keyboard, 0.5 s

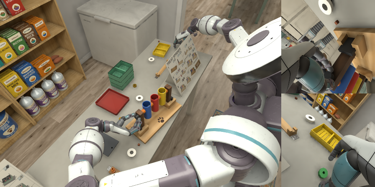R 307 1056 1454, 1 100 -1, -97 1 24, 45, tips 22 13 153, 21 103 155, 8 54 93. L -82 924 600, 69 0 72, -63 -50 60, 18, tips 21 -36 153, 34 -73 154, 9 -75 154. Base. Camera 1907, -4 76 65, 100 6 0

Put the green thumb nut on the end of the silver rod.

R> d1 f23 w1 x12 thumb 0 4 0 index 0 -7 0 L> x15 thumb 1 -1 0
